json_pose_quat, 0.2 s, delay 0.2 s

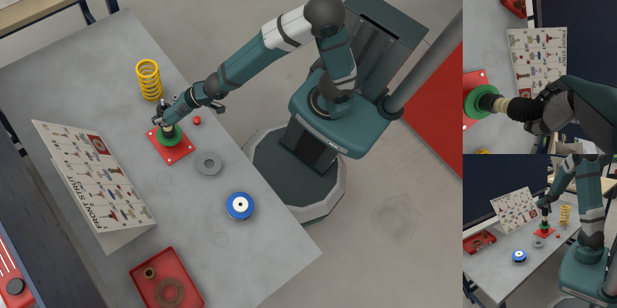R 449 -373 225, -2 -64 -77, 100 -3 0, 44, tips 16 14 125, 21 73 125, 4 72 126. Base. Camera 825 138 1372, -33 -21 -92, -64 77 6
{"arm": {"position": [0.449, -0.373, 0.225], "rotation": [0.237, 0.673, 0.657, -0.244], "gripper": 0.044, "thumb": [0.016, 0.014, 0.125], "index": [0.021, 0.073, 0.125], "middle": [0.004, 0.072, 0.126]}, "base": [0.000, 0.000, 0.000]}

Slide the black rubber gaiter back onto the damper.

{"arm": {"position": [0.449, -0.372, 0.179], "rotation": [0.238, 0.673, 0.656, -0.245], "gripper": 0.028, "thumb": [0.017, 0.027, 0.123], "index": [0.021, 0.065, 0.124], "middle": [0.005, 0.068, 0.124]}}
